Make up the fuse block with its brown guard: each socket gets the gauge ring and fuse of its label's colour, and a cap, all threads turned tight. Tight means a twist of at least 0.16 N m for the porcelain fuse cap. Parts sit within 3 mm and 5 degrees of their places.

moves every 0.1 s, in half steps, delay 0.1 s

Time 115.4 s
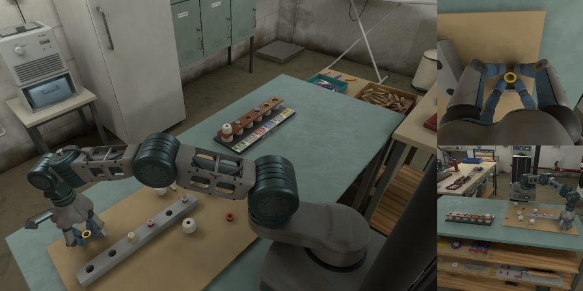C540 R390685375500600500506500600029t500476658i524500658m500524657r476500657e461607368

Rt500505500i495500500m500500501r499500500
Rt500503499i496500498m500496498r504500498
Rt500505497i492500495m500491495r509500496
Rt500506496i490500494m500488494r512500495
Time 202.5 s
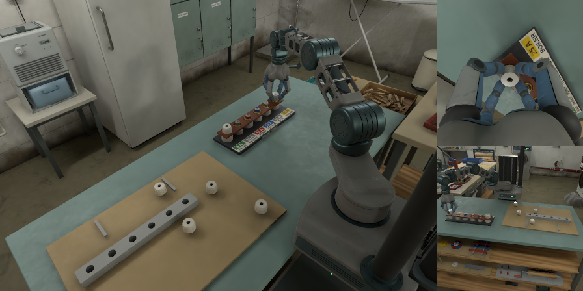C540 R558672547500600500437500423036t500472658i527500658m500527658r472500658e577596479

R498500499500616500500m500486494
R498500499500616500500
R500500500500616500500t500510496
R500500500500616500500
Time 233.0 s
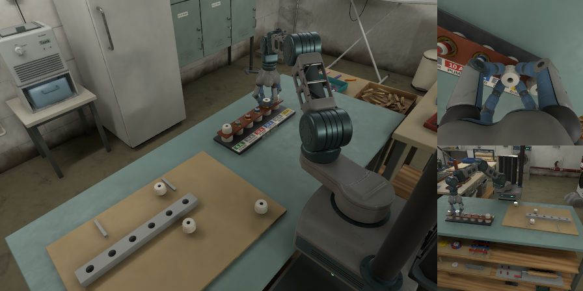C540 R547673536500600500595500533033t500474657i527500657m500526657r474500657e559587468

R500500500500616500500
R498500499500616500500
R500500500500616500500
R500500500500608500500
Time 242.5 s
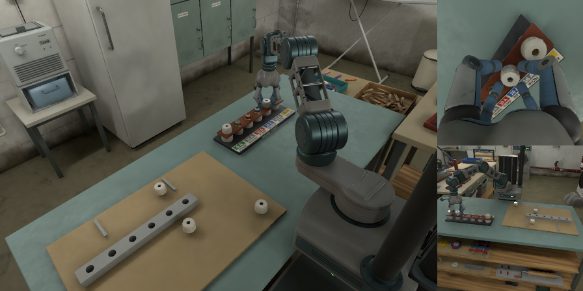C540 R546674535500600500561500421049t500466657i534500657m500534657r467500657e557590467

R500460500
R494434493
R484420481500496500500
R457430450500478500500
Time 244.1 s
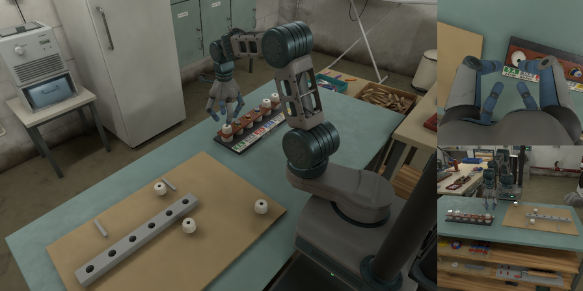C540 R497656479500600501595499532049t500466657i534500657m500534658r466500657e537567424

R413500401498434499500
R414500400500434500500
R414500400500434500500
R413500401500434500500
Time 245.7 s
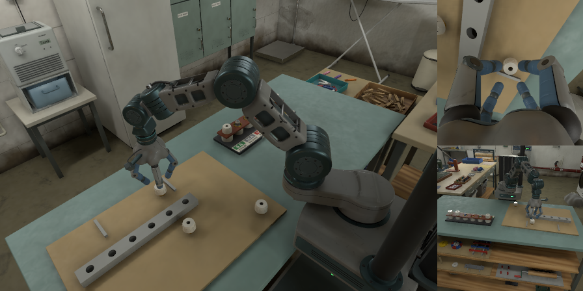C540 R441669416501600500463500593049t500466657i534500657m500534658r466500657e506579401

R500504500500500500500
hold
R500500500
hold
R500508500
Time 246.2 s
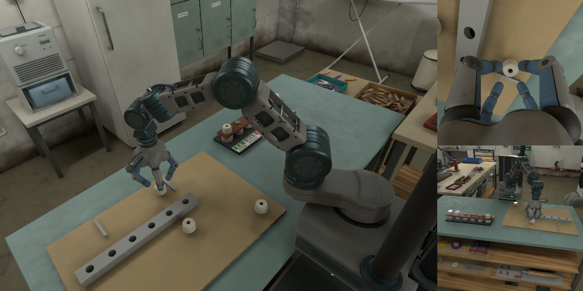C540 R441672416500600500463500593049t500466657i534500657m500534658r466500657e506579401

R500522500
R499534502
R499538502
R500532500
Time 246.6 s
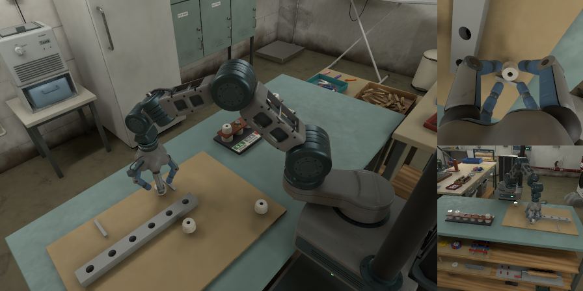C540 R441677416500600500463500593049t500466657i534500657m500534658r466500657e505581401

R501520498
R500510500
hold
hold
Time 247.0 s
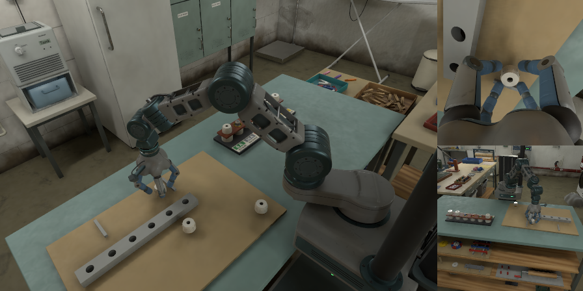C540 R441681416500600500463500593049t500466657i534500657m500534658r466500657e503582402

hold
Rt500505500i495500500m500495500r505500500
hold
Rt500505500i495500500m500495500
Rt500505500i495500500m500495500r505500500
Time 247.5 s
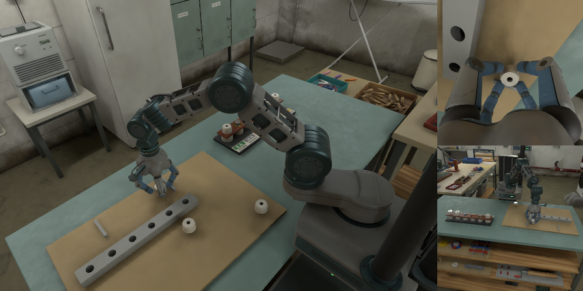C540 R441681416500600500463500593040t500470657i530500657m500530658r470500657e503582402

Rt500505500i495500500m500495500r505500500
Rt500500499i495500500m500495500r505500500
Rt500502499i498500499m500497499r502500499
Rt500506497i492500496m500491496r508500496
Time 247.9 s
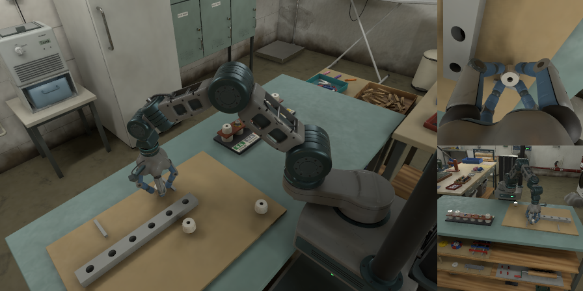C540 R441681416500600500463500593035t500473658i527500658m500527658r473500658e503582402

Rt500511497i487500494m500486494r513500494
Rt500508497i489500495m500489495r511500495
R502496501i490500496r510500496
R502482501
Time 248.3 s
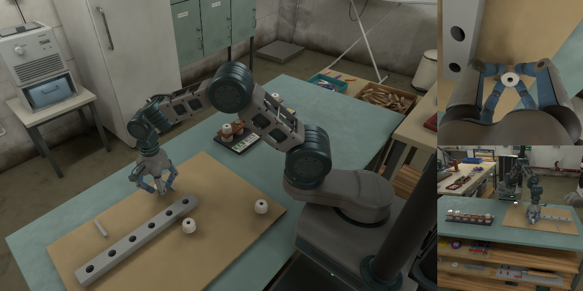C540 R441681416500600500463500593033t500474657i526500657m500526658r474500657e503582402

R500462500
R500434500
R503412503500498500500
R518402520500492500500
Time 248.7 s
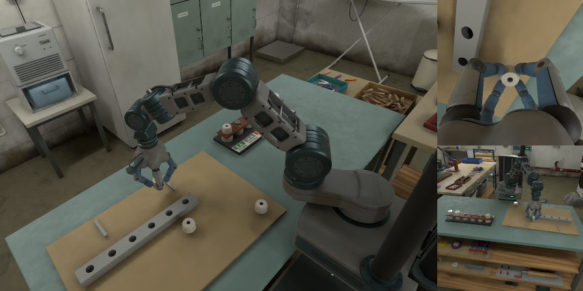C540 R441673416500600500463500593033t500474657i526500657m500526657r474500657e506580401

R537408544500482500500t500508497i488500495m500487494r512500495
R561440572501458498500t500509496i486500494m500485493r514500494
R577472591499436497500t500510496
R584492600499424497500
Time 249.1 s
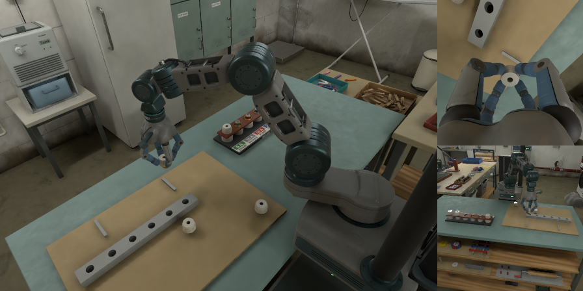C540 R448656424499600500449499586033t500474657i526500657m500526657r474500657e515572404

R586498600500420500500i486500494
R587500599500418500500r514500494
R587500599501418498500
R586500600501420498500
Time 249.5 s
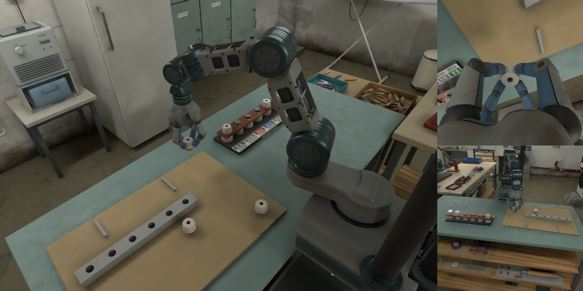C540 R468655447499600500408499538033t500474657i526500657m500526657r474500657e528567415

R586500600501420498500
R586500600500420500500
R584498600500420500500
R585498598501420498500
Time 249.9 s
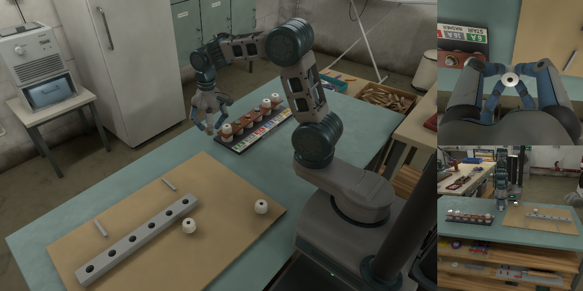C540 R486655468499600500402499481033t500474657i526500657m500526657r474500657e540566426

R585500598501418498500
R585500598500418500500
R586500600500420500500
R586500600500420500500
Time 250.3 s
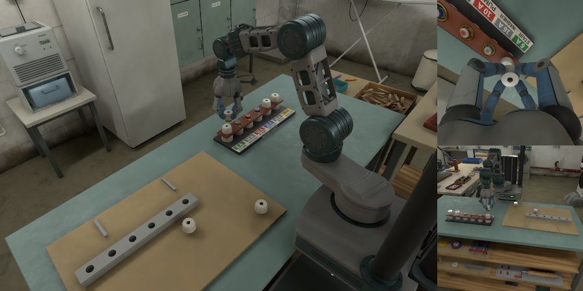C540 R504655489500600499428499430033t500474657i526500657m500526657r474500657e550567437

R585500598502420501500
R582500595502422501500
R579500591502426501500
R570504582502432501500
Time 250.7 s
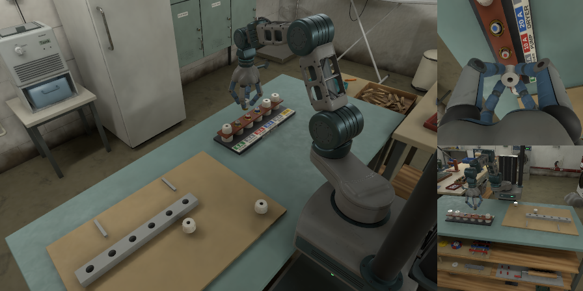C540 R520655506500600499471499404033t500474657i526500657m500526657r474500657e559570449

R561508570502442501500
R546516554503454499500
R531524537501466498500
R515526518500480500500
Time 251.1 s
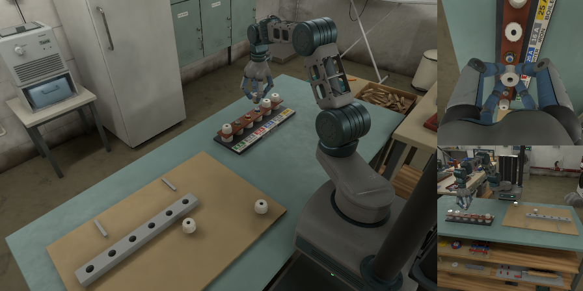C540 R534658522500600500516500401033t500474657i526500657m500526657r474500657e564575459

R506522507
R502512501
hold
hold
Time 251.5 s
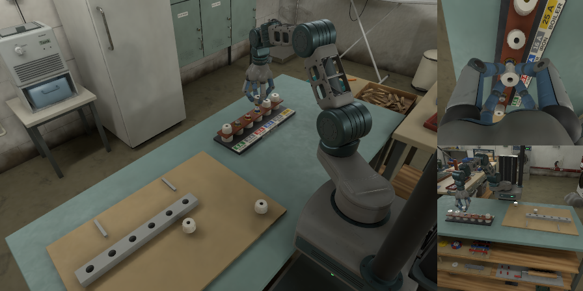C540 R535661524500600499522499402033t500474657i526500657m500526657r474500657e565577461

hold
R500514500500514500500
R498530499500526500500
R498536499500522500500
R500534500
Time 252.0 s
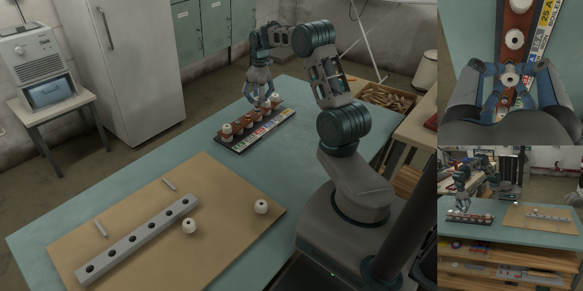C540 R535665524500600499512499401033t500474657i526500657m500526657r474500657e565578462

R501528498
R501522498
R500512500
R500508500503502499500
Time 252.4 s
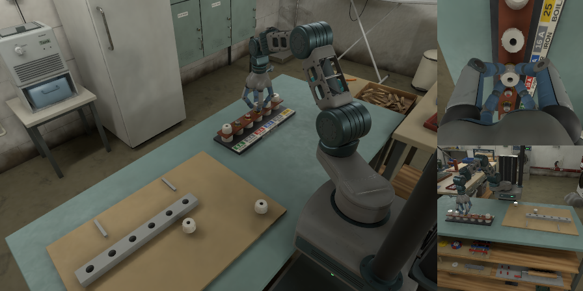C540 R535670524500600499508499400033t500474657i526500657m500526657r474500657e564579463

R500504500500520500500
R500502500500542500500
R500502500500574500500
R501502498500600500500
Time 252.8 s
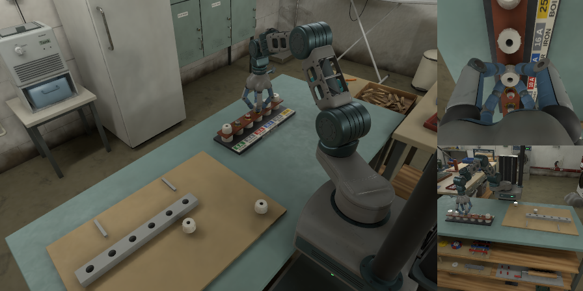C540 R535671524500600500499500400033t500474657i526500657m500526657r474500657e563579463

R501502498500614500500
R501502498500616500500
R501502498500616500500
R501502498498616499500
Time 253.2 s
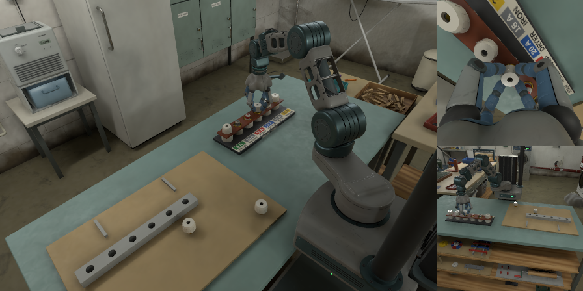C540 R535672524500600500427500432033t500474657i526500657m500526657r474500657e561579462

R499502497498616499500
R499504497500616500500
R499502497500616500500
R499502497500616500500
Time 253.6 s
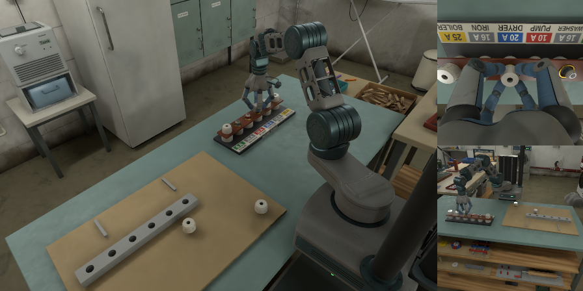C540 R535672524500600500400500509033t500474657i526500657m500526657r474500657e559578461

R499502497498616499500
R499502497500616500500
R499502497500616500500
R499502497500616500500
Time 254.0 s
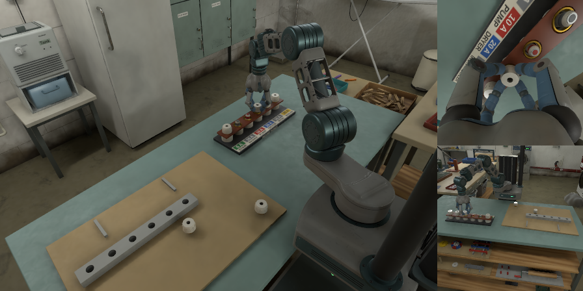C540 R535672524500600500440500580033t500474657i526500657m500526657r474500657e556579460

R498502499499614502500
R498502499499614502500
R498502499500616500500
R498502499500616500500
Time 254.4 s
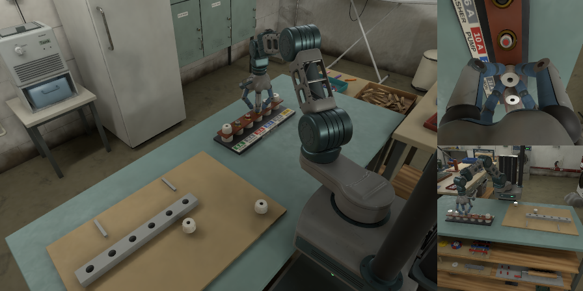C540 R535672524500600500519500598033t500474657i526500657m500526657r474500657e555580460

R498502499500616500500
R498502499500616500500
R498502499500616500500
R498502499500616500500
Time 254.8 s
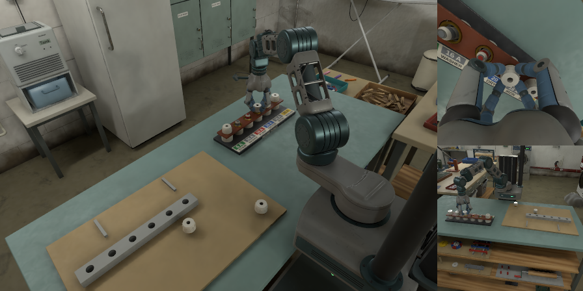C540 R535672524500600500586500551033t500474657i526500657m500526657r474500657e553581459

R498502499500614500500
R500502500500614500500t500509497i486499494m500484493r515499494
R500502500500616500500
R500502500500608500500
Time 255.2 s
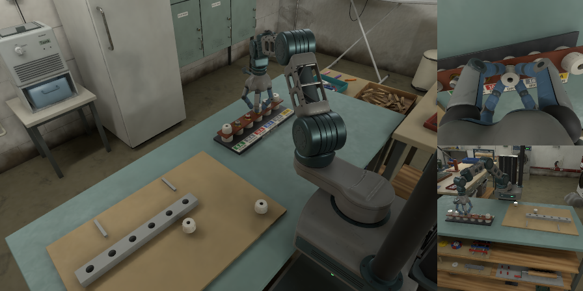C540 R535672524500600500596500471033t500474657i526500657m500526657r474500657e551582458

R498502499500570500500
hold
R498502499501504498500
hold
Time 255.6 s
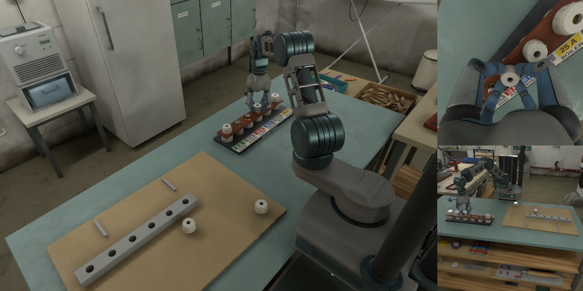C540 R535672524500600500568500427033t500474657i526500657m500526657r474500657e550583458

hold
hold
R500502500500494500500t500505498i493499497m500492497r507499497
R500502500500488500500t500499500i501500500m500501500r501500500
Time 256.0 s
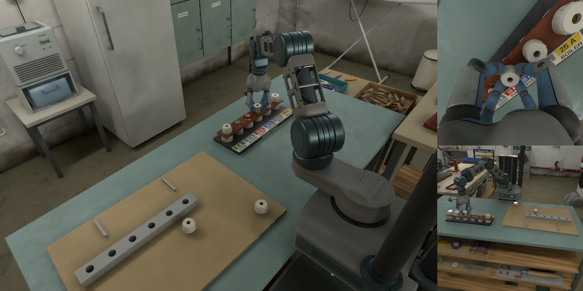C540 R535672524500600500568500427033t500474657i526500657m500526657r474500657e550583458

R500502500500478500500t500498500i502500500m500502500r498500500
R500502500500460500500t500496500i504500500m500504500r496500500
R500502500500428500500t500496500i504500500m500504500r495500500
R500500500500400500500i503500500
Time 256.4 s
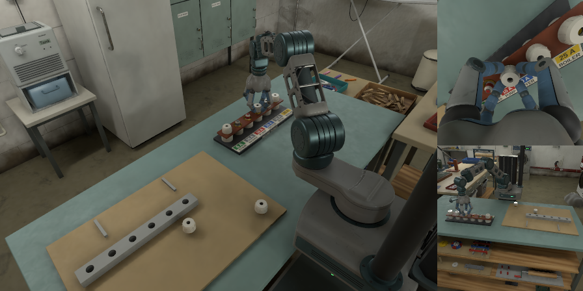C540 R535672524500600500579500439037t500471657i529500657m500528657r472500657e550583458

R500498500500388500500t500498500i502500500m500503500
R500498500500386500500
R500500500500384500500t500499500i501500500r499500500
R500500500498384499500
